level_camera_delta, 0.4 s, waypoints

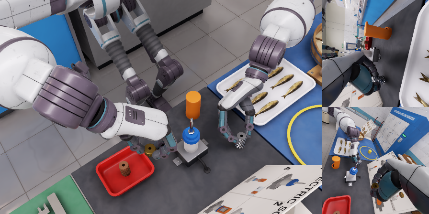R -64 631 345, 0 100 0, 100 0 2, 16, tips 22 39 153, 30 77 155, 6 73 154. L 184 841 495, 17 71 -69, 97 1 26, 20, tips 22 -37 153, 30 -77 154, 6 -79 154. Camera 890, -5 81 58, 100 6 0

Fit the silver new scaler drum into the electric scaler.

R500500500500500500485t499512497i500492498m500496499 L484440498500496500485t501488497i500507498m500505498
